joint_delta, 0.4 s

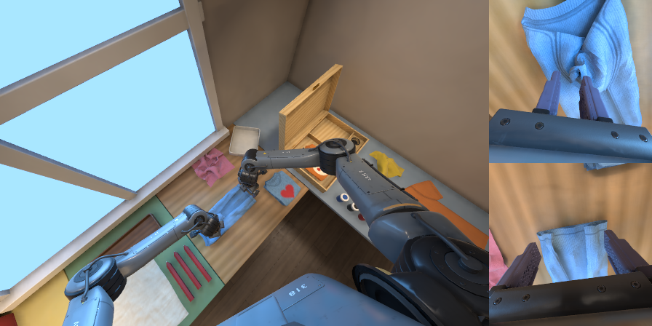R joints 54 27 -93 82 -64 -29 30, 408 -135 96, 0 0 -100, -94 -34 0, 94. L joints 44 25 -96 89 -60 -41 43, 300 90 55, 0 0 -100, 98 -21 0, 30. Torso joints 622. Base. Head -25 67. Camera 213 -24 951, 36 -17 -92, -42 -91 0

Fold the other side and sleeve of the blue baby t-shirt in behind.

L492488480457546512434497 B500500500
